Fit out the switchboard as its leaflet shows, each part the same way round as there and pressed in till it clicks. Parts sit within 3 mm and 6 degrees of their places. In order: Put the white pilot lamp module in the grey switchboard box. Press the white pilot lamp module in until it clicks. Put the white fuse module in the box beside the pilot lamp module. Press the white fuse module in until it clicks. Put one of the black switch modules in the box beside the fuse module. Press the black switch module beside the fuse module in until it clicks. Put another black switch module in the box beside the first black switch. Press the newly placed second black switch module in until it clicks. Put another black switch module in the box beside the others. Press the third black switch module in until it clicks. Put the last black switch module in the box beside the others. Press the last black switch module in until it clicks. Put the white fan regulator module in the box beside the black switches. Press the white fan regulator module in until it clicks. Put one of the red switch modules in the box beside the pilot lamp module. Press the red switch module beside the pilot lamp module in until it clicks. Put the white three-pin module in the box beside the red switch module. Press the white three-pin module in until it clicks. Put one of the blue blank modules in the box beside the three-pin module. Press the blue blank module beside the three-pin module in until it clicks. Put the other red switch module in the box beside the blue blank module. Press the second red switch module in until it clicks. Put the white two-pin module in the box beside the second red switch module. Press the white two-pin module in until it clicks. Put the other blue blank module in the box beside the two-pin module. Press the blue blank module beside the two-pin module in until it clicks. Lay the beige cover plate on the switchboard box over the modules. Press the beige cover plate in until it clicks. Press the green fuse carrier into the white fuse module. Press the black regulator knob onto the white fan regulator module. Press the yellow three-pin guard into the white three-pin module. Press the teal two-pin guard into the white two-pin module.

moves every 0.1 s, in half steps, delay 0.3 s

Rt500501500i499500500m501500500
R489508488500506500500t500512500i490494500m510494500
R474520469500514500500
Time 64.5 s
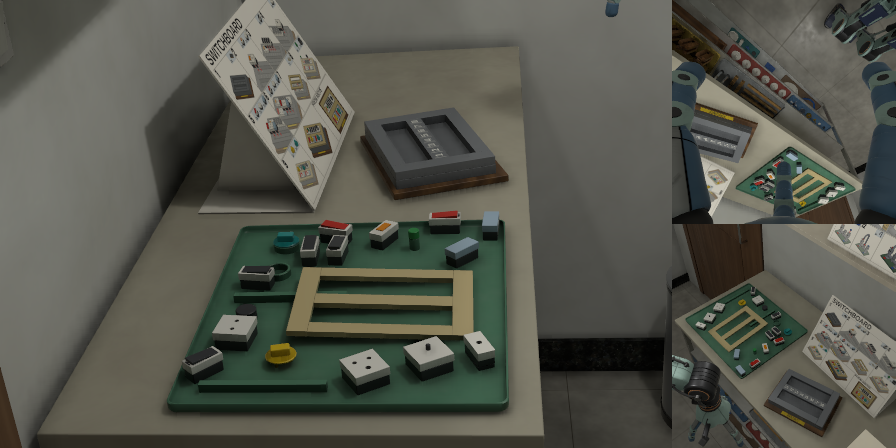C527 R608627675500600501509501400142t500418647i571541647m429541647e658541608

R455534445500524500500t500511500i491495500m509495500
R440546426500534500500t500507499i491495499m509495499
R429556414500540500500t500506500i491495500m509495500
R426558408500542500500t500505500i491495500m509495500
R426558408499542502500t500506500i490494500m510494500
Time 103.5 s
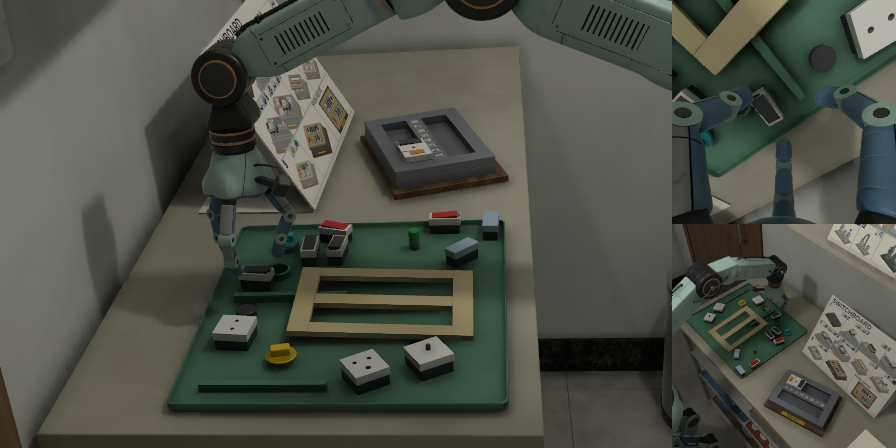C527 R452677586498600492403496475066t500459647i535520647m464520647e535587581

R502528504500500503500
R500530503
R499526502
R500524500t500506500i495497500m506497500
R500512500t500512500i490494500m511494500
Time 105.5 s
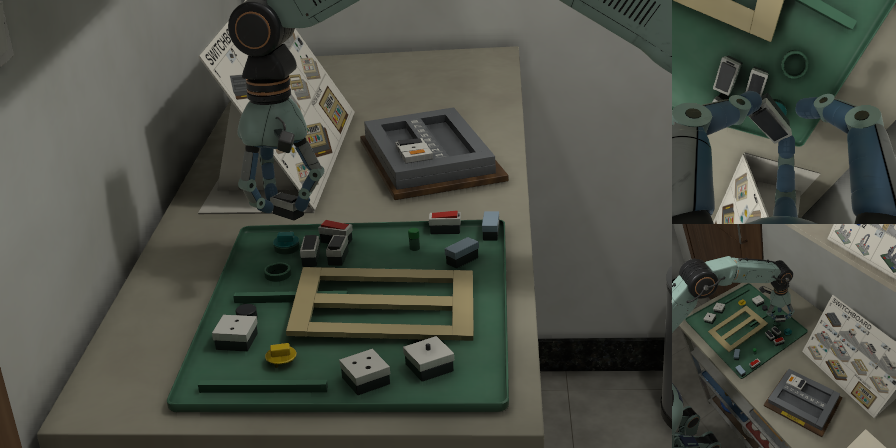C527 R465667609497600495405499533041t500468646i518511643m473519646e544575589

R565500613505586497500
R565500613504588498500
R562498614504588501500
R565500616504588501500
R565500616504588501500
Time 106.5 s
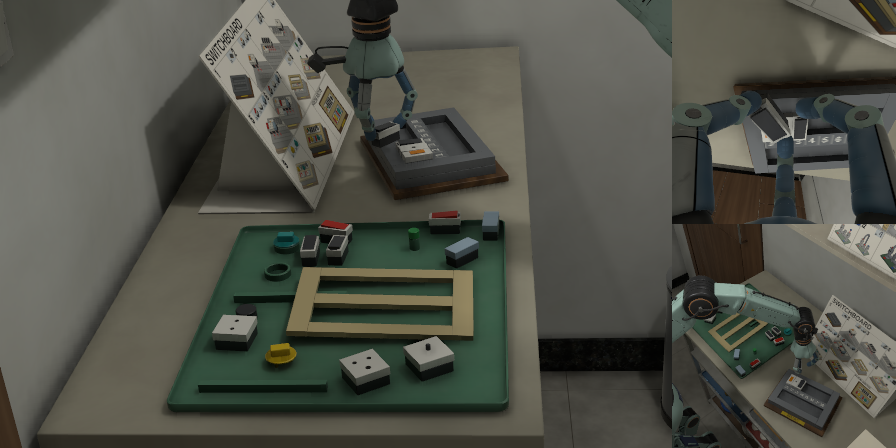C527 R501667673498600506542496591041t500468646i518511643m472517646e560569614

R513512522504520501500
R503506505503506500500
hold
hold
R499504502497498500500
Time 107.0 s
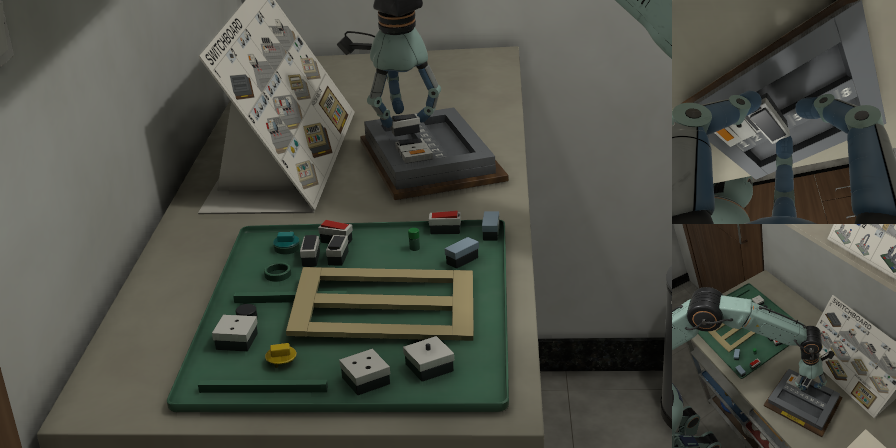C527 R510671689498600509575495566041t500468647i518511643m472517646e563573623

R499508504493498499500
R499516504490500499500
R502522501492500501500
R501522498493500499500
R501520498
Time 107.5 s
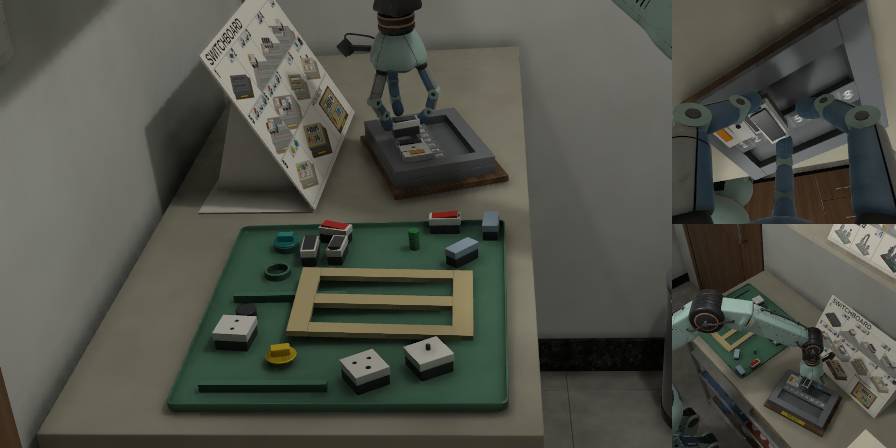C527 R510672689499600506574497567041t500468647i518511643m472517646e563575624

R500516500
R498510499502500501500
R500508497504500501500
R500508497507500501500t500507498m507492498
Rt500502499m502497499
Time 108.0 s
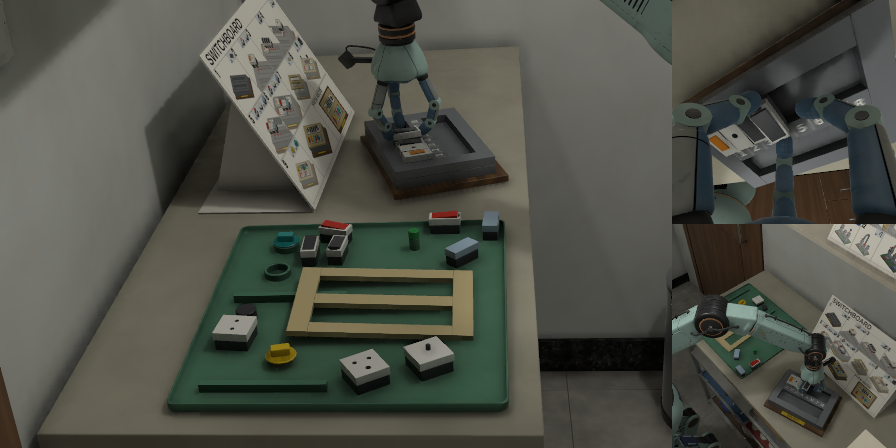C527 R510677689499600502574499567041t500468646i518511643m472517646e561579627

Rt500499500i501501500m499500500
Rt500497500i503502500m497501500
Rt500495500i505503500m495502500
Rt500489500i514508502m491504500
Rt500492500i514508503m492504500
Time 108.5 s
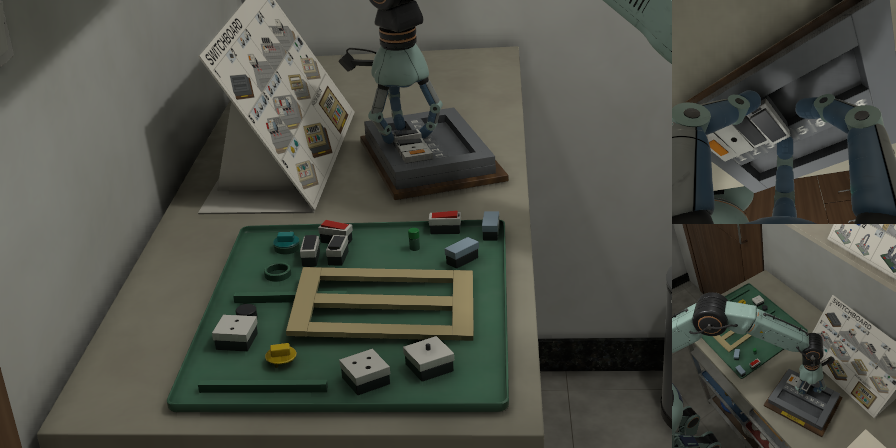C527 R510678689499600505574498567043t500467646i518511643m471518646e561578626

Rt500496500i512507503m497501500
Ri507504502
hold
R501498498i500500501m500499500
R503482497502500501500t500504499i495497499m504497499
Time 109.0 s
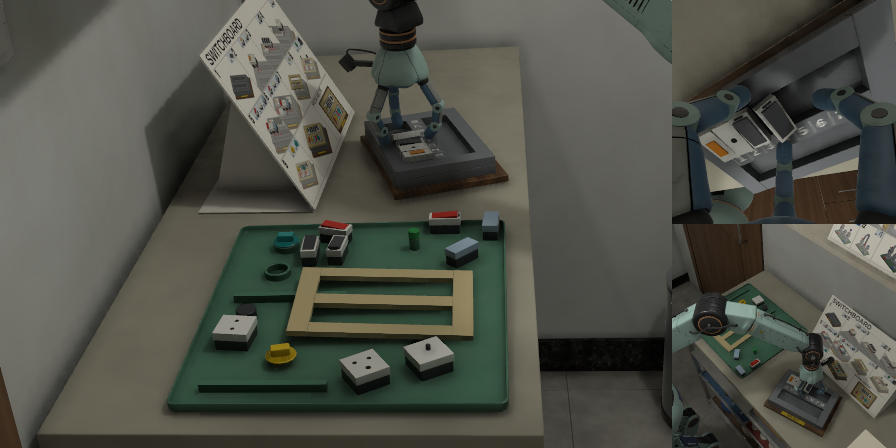C527 R510678689499600505574498567067t500458646i533520646m463522646e561578626

R501468496503500505500t500505500i496497500m504498500
R504468493503500508500t500511500i489494500m510494500
R506474490505500510500t500511501i490494501m510495501
R504486493t500511500i490494500m510495500
R500496497500500503500t500512500i491494500m510494500
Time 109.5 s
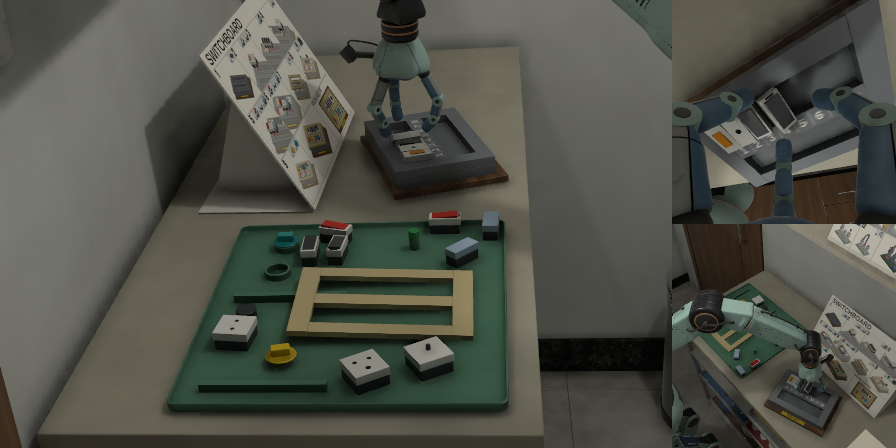C527 R510674688496600507574499567060t500462646i532518646m466519646e563575624

Rt500505500i495497500m509495500
Rt500505500i496498500m504498500
Rt500501500i498499499m501500500
R500494500498500499500
R499478504494500498500t500494500i505503500m494503500
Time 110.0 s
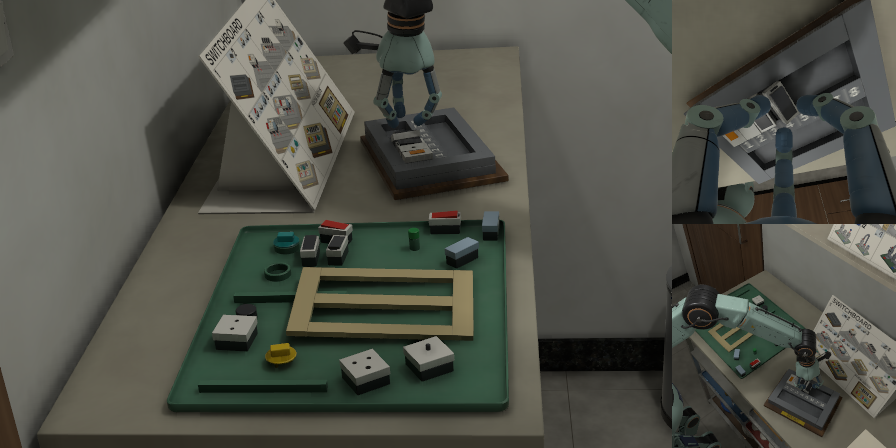C527 R511671687492599508574501567029t500477647i519511647m480511647e565570621

R496472510485500492500t500486500i513508500m488506500
R493484520469498486500t500483500i516509500m486508500
R492504525464496484500i513507500
R496520520471498488500
R499524510483498493500
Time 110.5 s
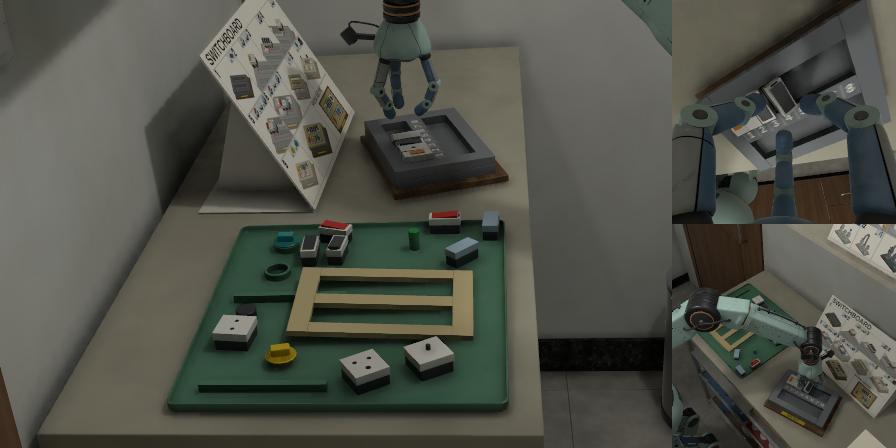C527 R511667688496600500574503567043t500469647i524514647m474515647e565572623

hold
R500504500498500499500
hold
hold
hold
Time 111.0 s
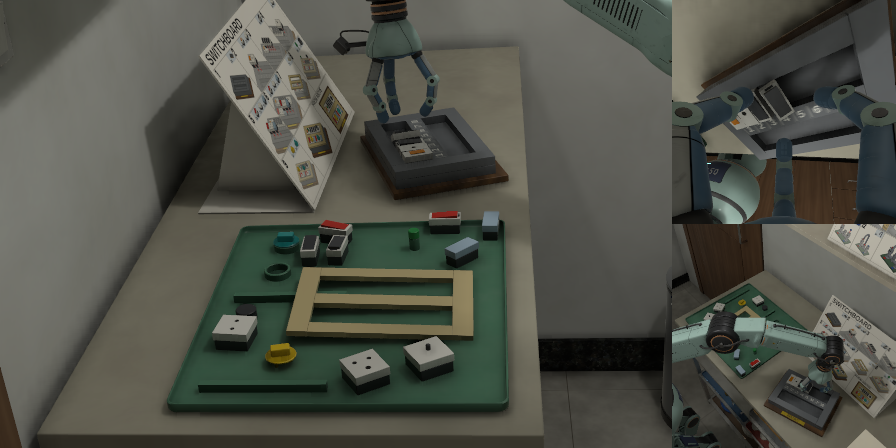C527 R510670691504598481574509567063t500460647i534520647m466520647e560592635

R500510500499502502500
R500522503500502503500
R500528503
R502528501
R500528500499500502500
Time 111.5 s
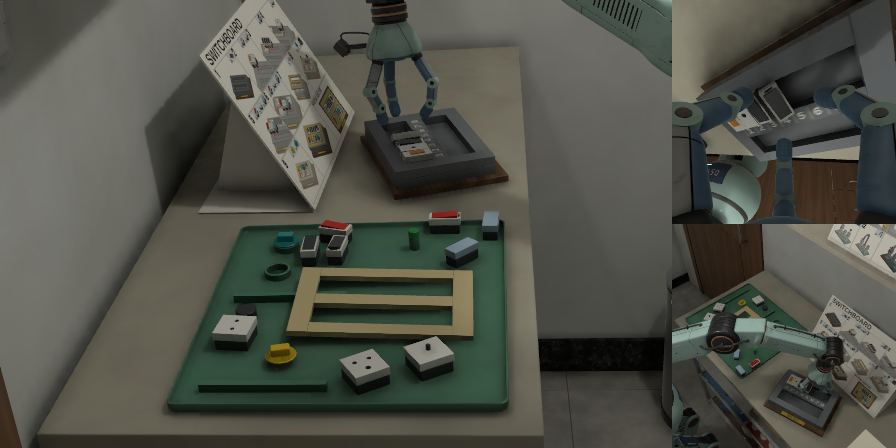C527 R510672691504598481574510566063t500460647i534520647m466520647e560593636

R500524500t500506500i495497500m505497500
Rt500512500i490494500m510494500
R500504500t500512500i490494500m510494500
Rt500502499i496498499m504498499
Rt500504498i496498498m507495497
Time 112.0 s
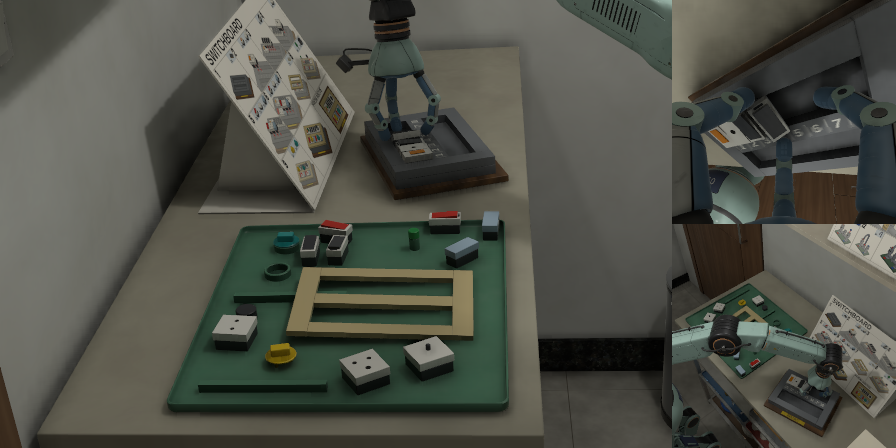C527 R510679691503598481574511566059t500463647i533518647m468519647e560595637

Rt500507496i494497496m510492495
R500498500t500508497i494497497m510493496
R500480500t500510497i493496498m511492496
R500460500504500501500
R501450496521502503500m509490497
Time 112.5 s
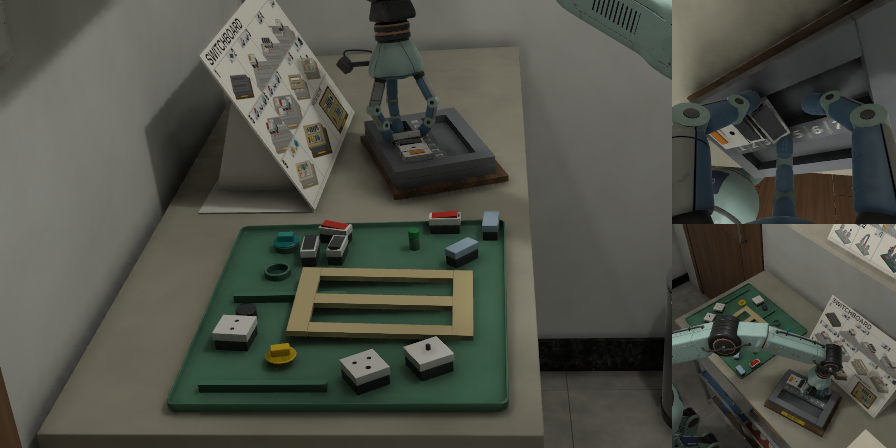C527 R510679691503598481574511566045t500467646i522513644m472517646e560595637

R502456486540502506500t500509498m508488497
R504472480554500508500
R506492478559500509500
R503506484544500507500
R501512490527500505500i501500500m507487496
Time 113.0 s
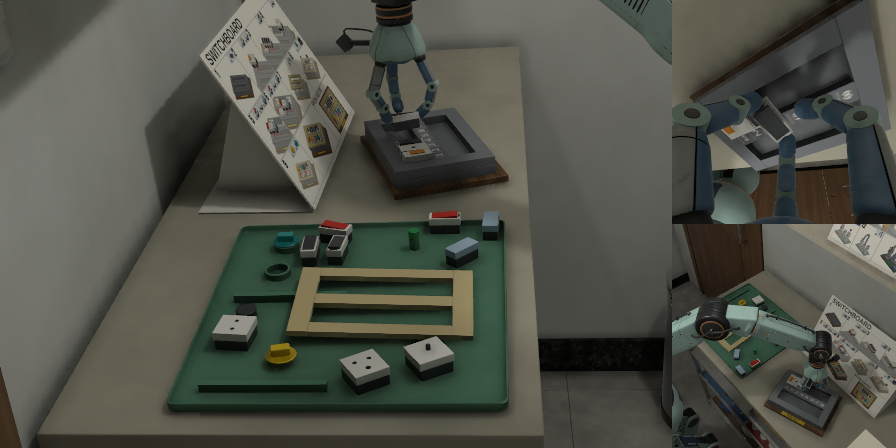C527 R510669690499600502575499566039t500468646i517510643m474519646e562580629

R501508496514500502500
R500502497
hold
hold
R499510502496504502500
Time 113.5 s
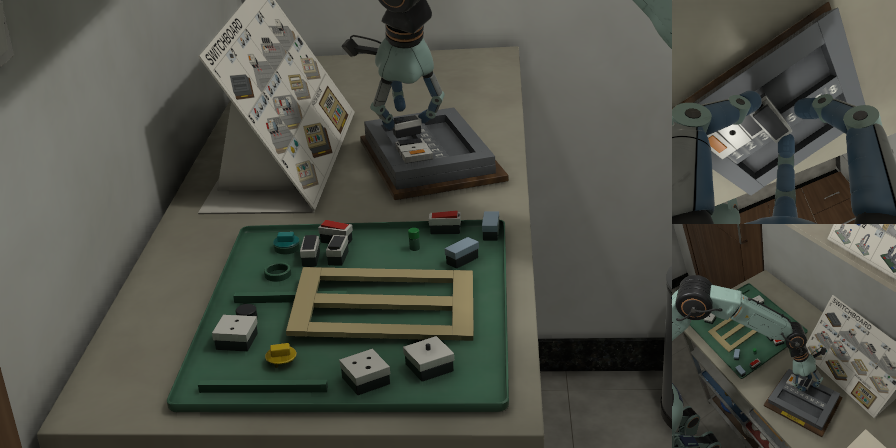C527 R511670688494595531575484564040t500468646i517510643m474518646e565565615

R499518502492506501500
R500518503490504499500
R500514503493502499500
R500510500m507487496
R498510499
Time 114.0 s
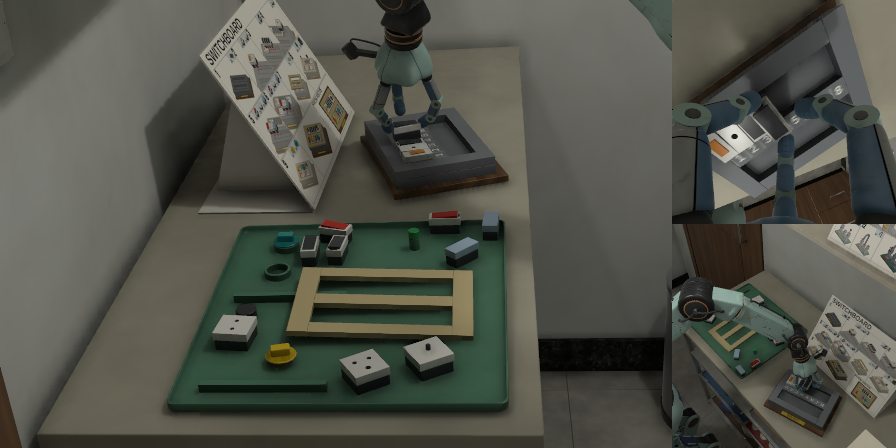C527 R511673688495596527577486562040t500468646i518510643m474518646e564567616

R500506500
R500502500
hold
hold
R501502498498498499500
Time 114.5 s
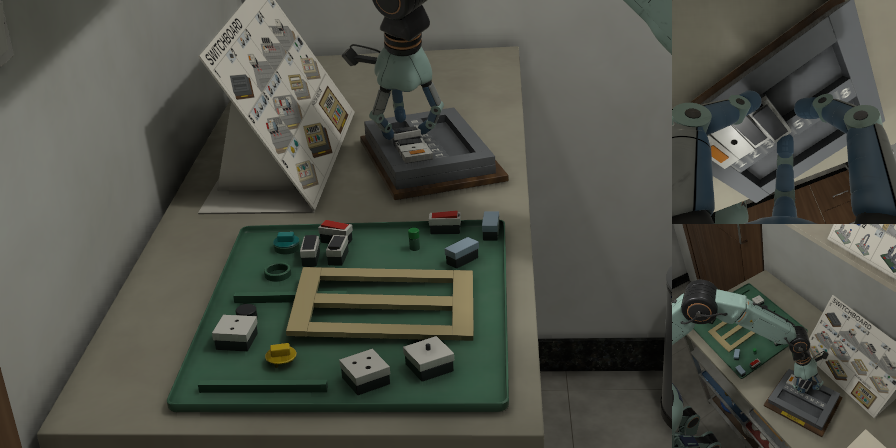C527 R511675688495597525577487562040t500468647i518510643m473517646e563569618

R501504498
R503508500502498501500m507487496
R503510500504498501500
R501510498506500500500
R501510498506500500500t500508498m506493498
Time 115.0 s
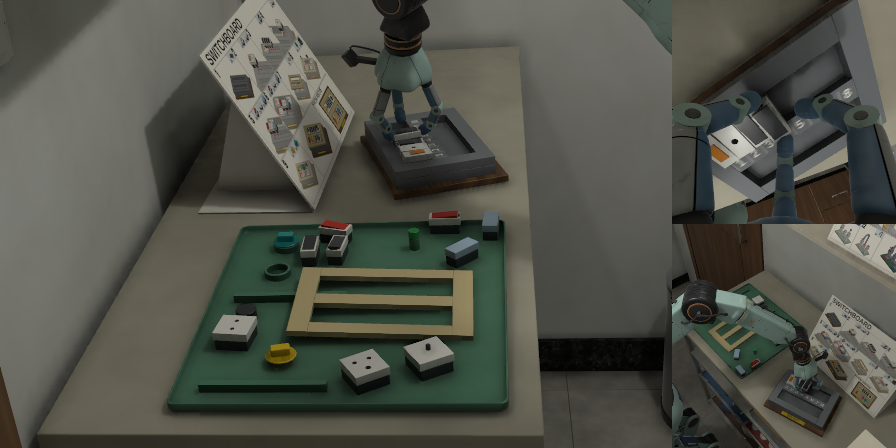C527 R511676688495597525576487563040t500468647i518510643m473517646e563569618

R501506498504500501500t500503499m502497499
R501504498t500499500i501501500m499500500
Rt500497500i503502500m497501500
Rt500495500i505503500m495502500
Rt500490500i514508503m490504501
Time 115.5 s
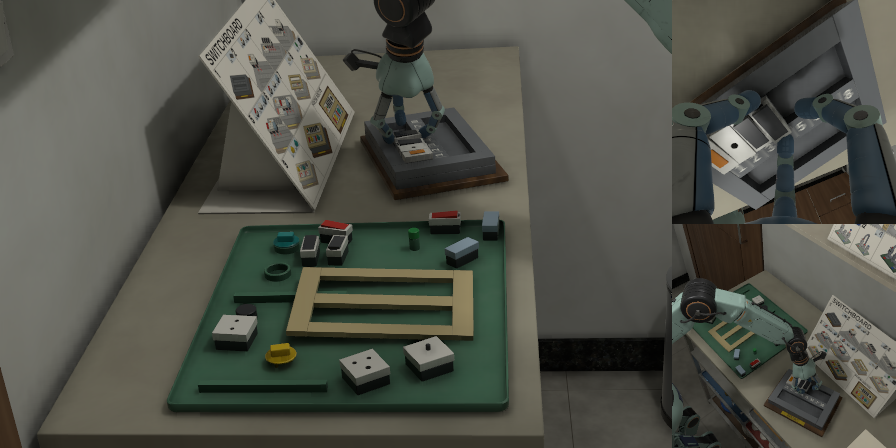C527 R511677687494596529577486563041t500467647i518510643m473518646e563568617

Rt500491500i514509503m492503500
Rt500496500i513508503m495502500
Rm499500500
Rt500502500i504502501
R500498500t500501500i500500501
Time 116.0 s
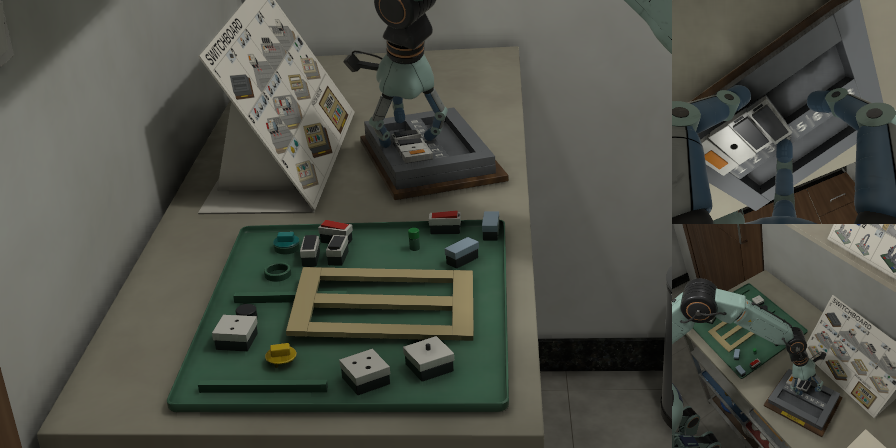C527 R511677687494596529576486563064t500456647i530517645m464521647e563568617

R500484500494498500500t500504499i495497499m505497499
R501470498487498502500t500505500i496498500m504497500
R503470497480498504500t500512500i490494500m510494500
R503478497475498504500t500511501i490494501m509494501
R501488498482498503500t500512500i490494500m510494500
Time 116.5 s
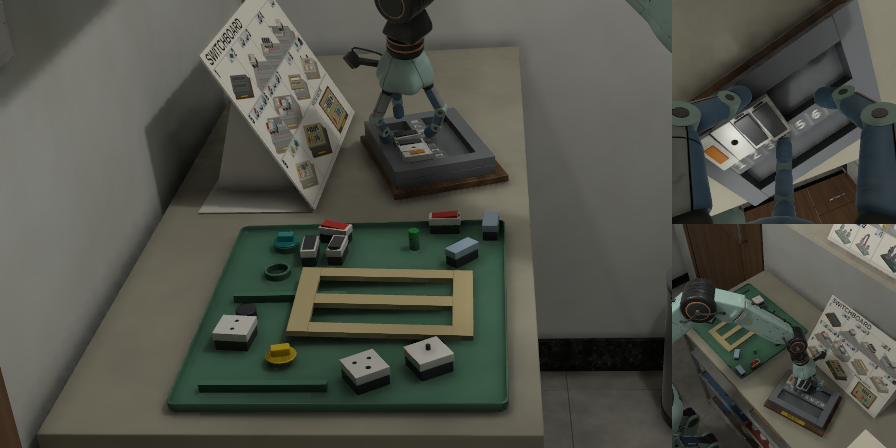C527 R511675687494596526576487564063t500459646i533519646m466520646e564568617

Rt500512500i490494500m510494500
Rt500504499i496498499m504498499
Rt500506498i492495497m508496497
Rt500501500i499499500m501499500
Rt500505499i495497498m505497498
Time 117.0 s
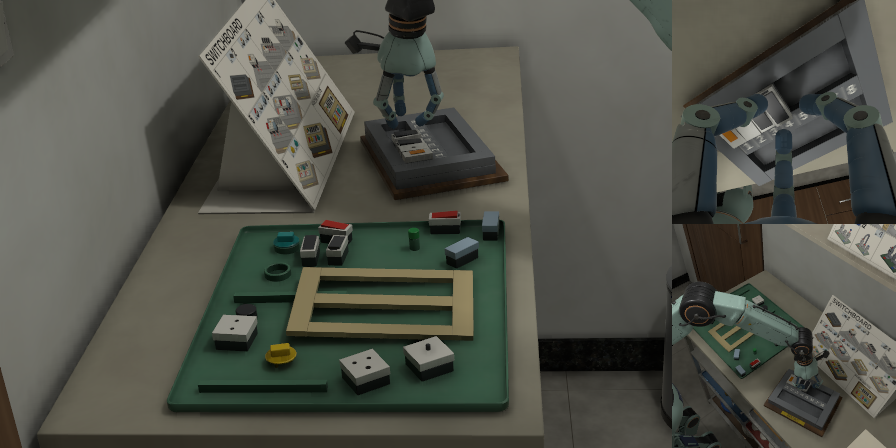C527 R511671686491599513575498566032t500476647i520512647m478512647e566568619

R500508503t500505499i495497499m505497499
R499516504t500499501i500500501m499501501
R499520504t500501500i498499500m501499500
R499520502t500498501i501501501m498501501
R501520498i503502501m499500501
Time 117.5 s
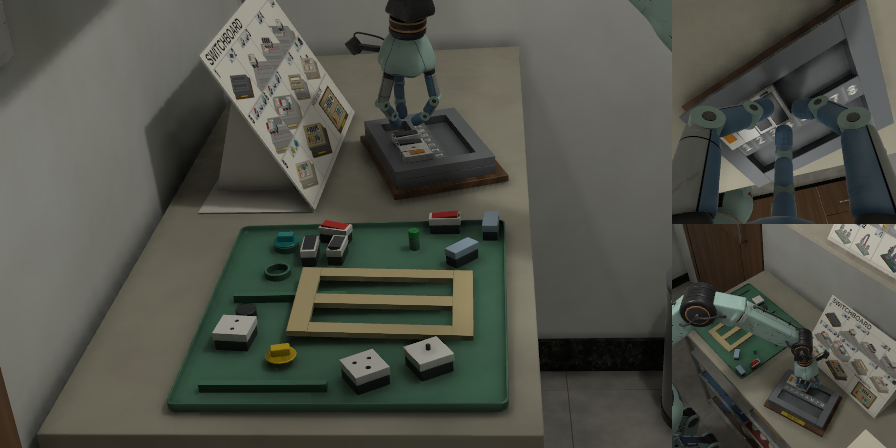C527 R511672687491599513575498566019t500482645i514508645m485509644e566568620

R501524496i503502501
R501530498i501501501m498501502
R501534498
Ri499499500
hold
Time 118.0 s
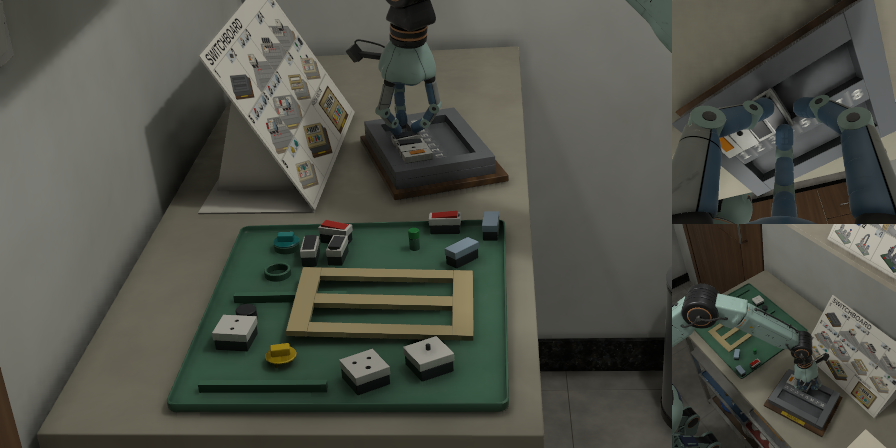C527 R511675687491599513575498566021t500481645i517510646m485509644e565570621

hold
R500496497t500498502i498499499m499499501
R495468490500498497500t500499501i496498498m501498500
R476450455499496492500t500495501i502501499m497501500
R459450413496494483500t500486501i513508501m488507501
R449472391494492479500t500479501i521512501m481511501
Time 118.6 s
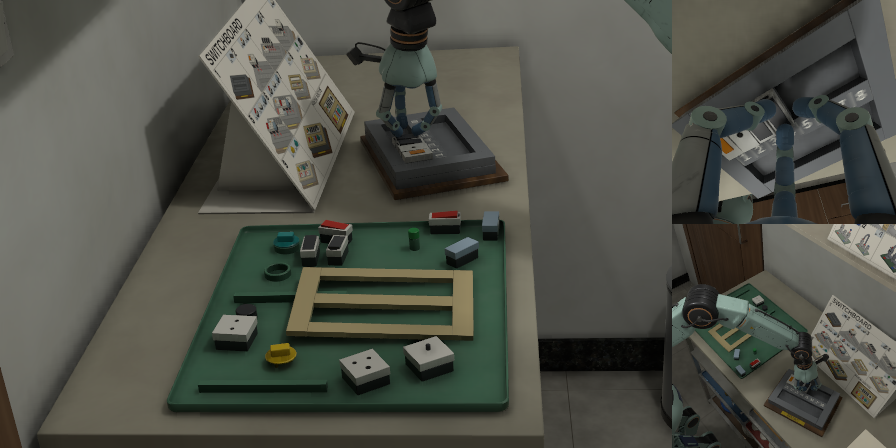C527 R511676686491599512575499566021t500482645i516509646m484510645e565570621

R444488382493490478500t500482500i518511501m483510501
R444498382490490478500t500490500
R444500379490490478500i505503500
R444500382490492478500
R444500382490492478500
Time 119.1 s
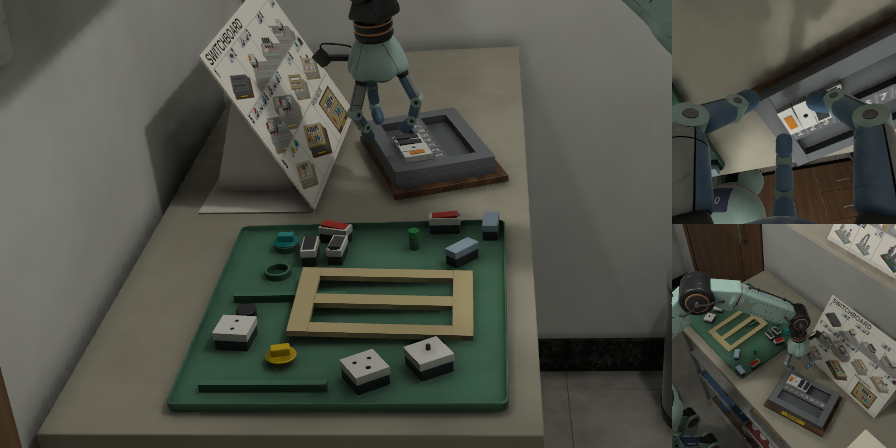C527 R501667664505600509570491571056t500463647i530518646m469518646e559567609

R443504380490490478500
R444508382489490479500
R448518387487492481500
R453530400490494484500
R469540430492496488500
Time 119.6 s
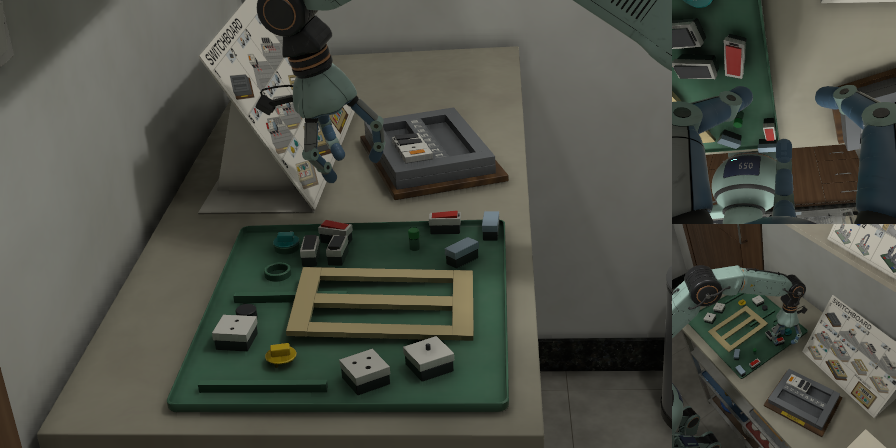C527 R486666631525597502561483578065t500459647i535520646m465520646e546576598

R485542463495498493500
R493528486
hold
hold
hold
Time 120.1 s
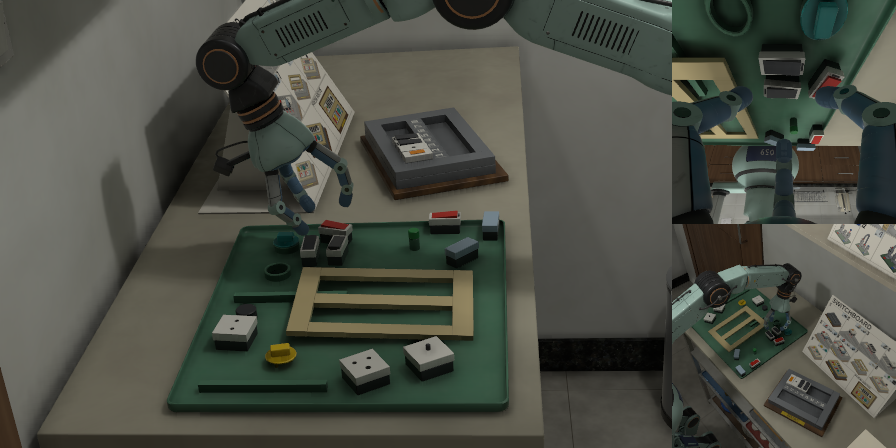C527 R476674608538593497554481582065t500459647i535520646m465520646e534593590

hold
R500510503
R500522506
R502528504
R500528503
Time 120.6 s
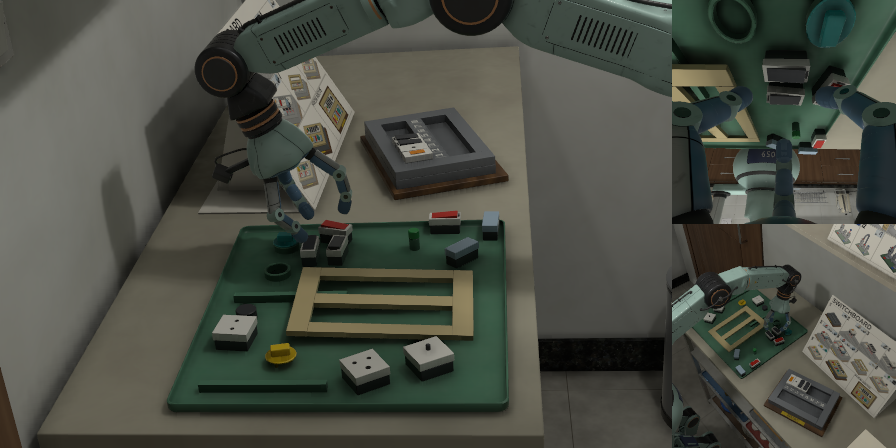C527 R475676607538593497554481582065t500459647i535520646m465520646e533594590

R500528500
R500524500t500506500i495497500m505497500
R500514500t500512500i490494500m510494500
Rt500512500i490494500m510494500
Rt500502500i498499500m502499500
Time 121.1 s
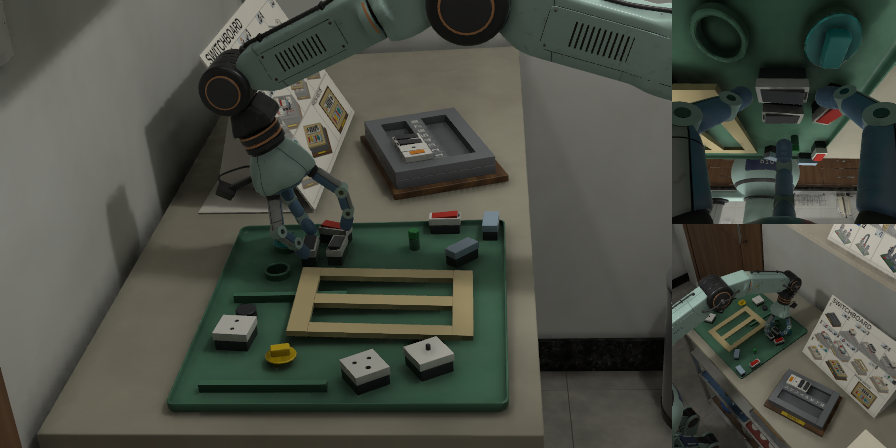C527 R476683608538593496554481582065t500459647i535520646m465520646e532597591

Rt500503498i495496498m503498498
Rt500506497i491492496m506496497
R500496500t500508497i490492496m508495497
R500474500t500510498i490491497m508495498
R502448504499498502500i491490497
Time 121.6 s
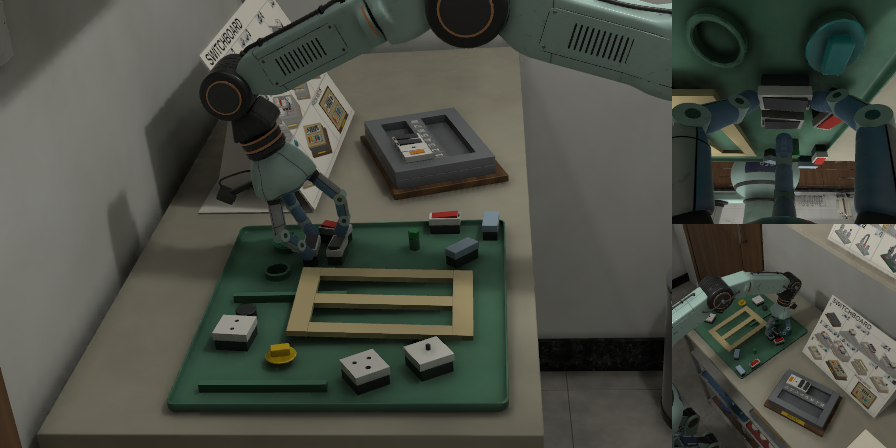C527 R476684608538593497554481582049t500467647i529518647m473515646e532598591

R512430529498482506500t500509498
R525424557495464509500i492489496
R536442583495448512500
R542468604495436514500
R547486610497430513500i493488496
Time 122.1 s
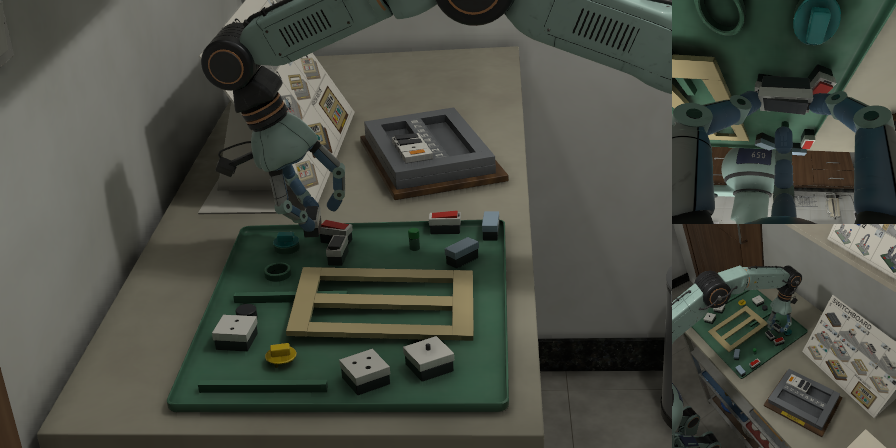C527 R477673612535594499547484587040t500468647i526519646m482510643e535591591

R547494613498428511500
R547498613501428508500
R547498610502428507500
R550500613506426505500
R548500612509426502500
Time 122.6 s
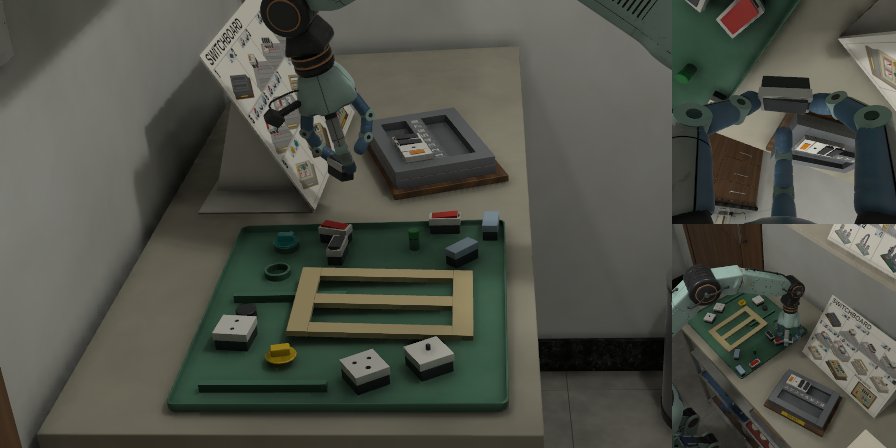C527 R489666642520597512488490599040t500468647i527518646m483510643e548573599

R547500613511426499500i493487497
R545502609514428499500
R545504606515432498500
R542506598517438496500
R530512575514454496500
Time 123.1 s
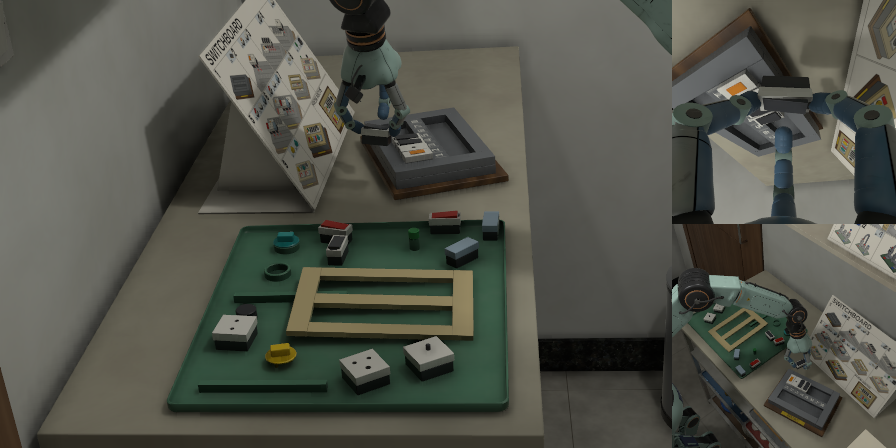C527 R502666673504596528428484567040t500468647i527518646m483510643e559566607

R518516546508472497500
R507512519504486498500
hold
R500502500
hold
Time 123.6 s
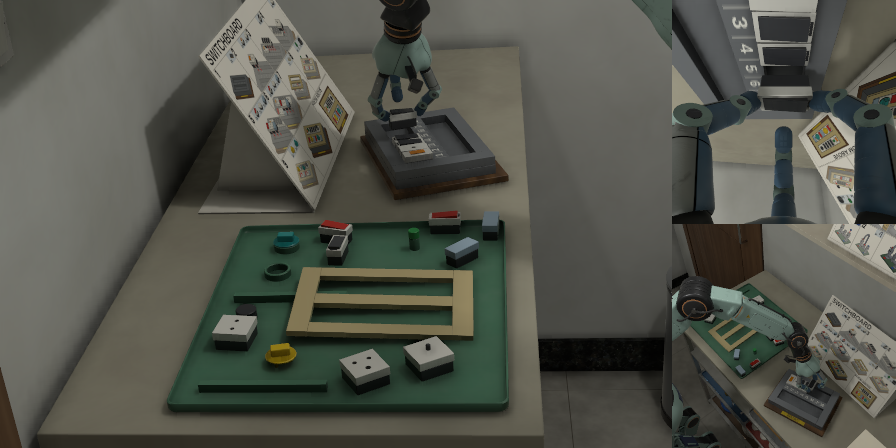C527 R510669693493593537406481528041t500468647i528517647m483510643e565566615

R500500500
hold
R498502499
R497508500498502499500
R499516502496502499500
R499520502493500499500
R499520502493500499500
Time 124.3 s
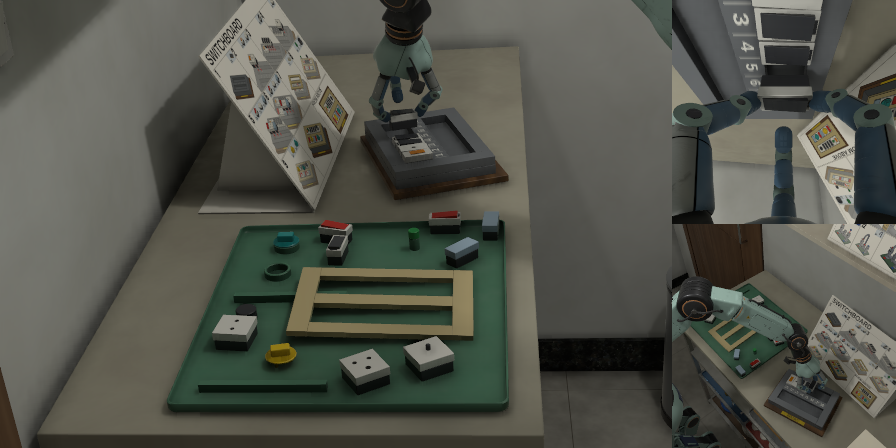C527 R510669694492592537406481528041t500468647i528517647m483510643e565566616

R500520500494500498500
R501518498497500500500
R501512498
R501510498504500501500
R500510497507500501500
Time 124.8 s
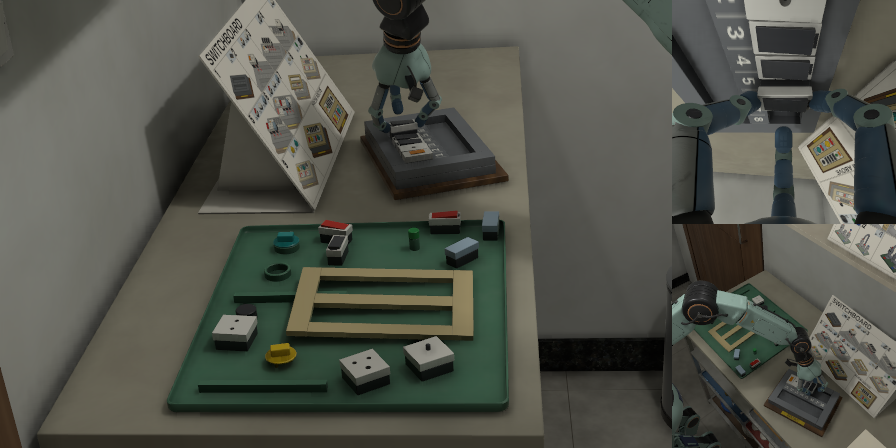C527 R510675694494594532406484529041t500468647i528517647m483510643e563570618

R500508497t500504499i496494498
R500504500503500500500t500499500i500499500
R500504500t500498500i502501500m498501500
Rt500496500i504502500m496502500
Rt500490500i509504500m486508502
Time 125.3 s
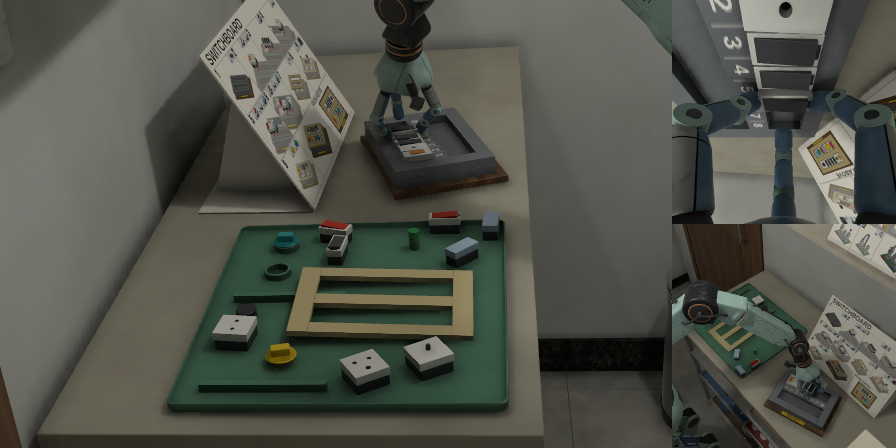C527 R510677693493593535406482529041t500468646i528518647m483510643e563570618

Rt500489500i509504500m485509503
Rt500494500i505501500m487508503
Rt500499500i501500500m492505502
Ri499499500
Rm497502500
